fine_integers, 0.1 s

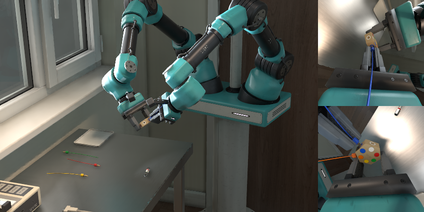R 686 -8 897, -2 64 -77, 87 -37 -33, 45. L 686 49 929, 1 -76 -64, -58 -53 62, 8. Camera 2128 1088 1611, -77 -55 -34, -57 82 -2
68617,-765,89674,-21589,-12624,-4324,4453,68646,4855,92901,21861,-6990,3413,808

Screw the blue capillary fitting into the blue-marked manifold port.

68623,-793,89696,-21591,-12596,-4325,3460,69170,5169,92605,20119,-12000,5659,23
